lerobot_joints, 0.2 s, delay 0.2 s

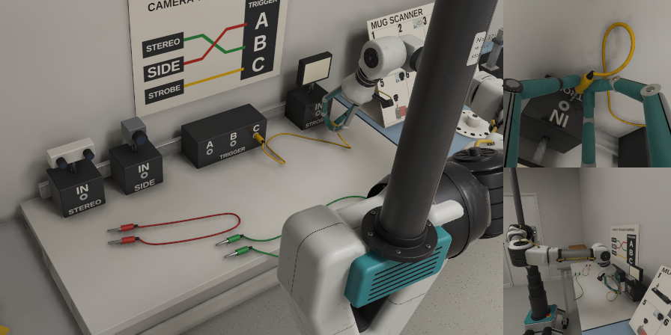R joints 63 63 -63 69 -100 63 85, 674 -469 51, 38 5 -92, -13 99 0, 7, tips 0 -15 199, 4 6 197, -4 5 198. Torso joints 369. Camera -354 414 995, 65 -41 -64, -48 -88 7
{"j1.pos": 62.6, "j2.pos": 63.5, "j3.pos": -63.5, "j4.pos": 69.4, "j5.pos": -100.3, "j6.pos": 62.8, "j7.pos": 85.4, "grip.pos": 4, "thumb_x.pos": 0.0, "thumb_y.pos": -15.5, "thumb_z.pos": 198.6, "index_x.pos": 3.8, "index_y.pos": 5.9, "index_z.pos": 196.8, "middle_x.pos": -4.2, "middle_y.pos": 5.3, "middle_z.pos": 197.8, "t1.pos": 369.3}

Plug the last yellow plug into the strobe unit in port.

{"j1.pos": 62.6, "j2.pos": 62.9, "j3.pos": -63.4, "j4.pos": 68.8, "j5.pos": -101.0, "j6.pos": 61.9, "j7.pos": 86.8, "grip.pos": 2, "thumb_x.pos": 0.0, "thumb_y.pos": 0.3, "thumb_z.pos": 192.8, "index_x.pos": -9.3, "index_y.pos": -5.2, "index_z.pos": 190.7, "middle_x.pos": 11.5, "middle_y.pos": -6.6, "middle_z.pos": 189.9, "t1.pos": 369.3}
